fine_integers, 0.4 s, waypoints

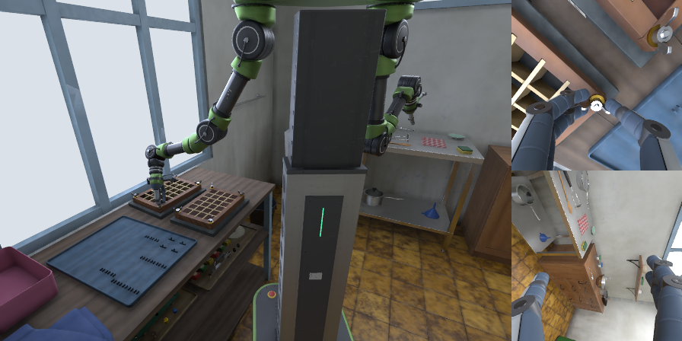R 433 -608 472, 65 -71 -28, 19 -21 96, 126, tips 0 -75 146, 12 74 147, -12 74 147. L 192 681 77, 0 0 -100, -99 -13 0, 21, tips 0 20 146, 12 -18 147, -12 -18 147. Base. Camera -904 222 721, 92 0 -40, -1 -100 -1
43250,-60760,47247,17570,6772,5109,12610,0,-7486,14559,1151,7368,14672,-1152,7368,14672,19192,68091,7659,23619,-20692,-19,2099,0,1984,14557,1151,-1810,14665,-1151,-1840,14704,0,0,0

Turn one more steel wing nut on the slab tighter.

43250,-60753,47252,17557,6759,5123,12610,0,-7483,14560,1152,7360,14675,-1151,7360,14675,19155,68101,7677,23297,-21080,17,2098,0,1976,14566,1151,-1845,14675,-1151,-1791,14746,-5,-4,1
